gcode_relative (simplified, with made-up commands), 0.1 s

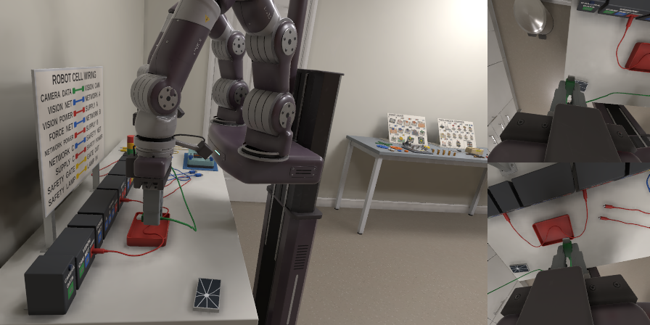R 338 -59 1043, 1 0 -100, -21 -98 0, 15. L 332 350 1038, -1 -1 -100, -21 -98 1, 15. Base. Camera 350 892 1322, -31 -91 -29, -95 28 12

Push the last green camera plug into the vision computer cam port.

T1 G91 G1 X0.0 Y0.0 Z0.0 A0.0 B0.0 C0.0 S0.3
T2 G91 G1 X0.0 Y0.0 Z0.0 A0.0 B0.0 C0.0 S0.5
M100 (base) 11.0 8.6 1.0
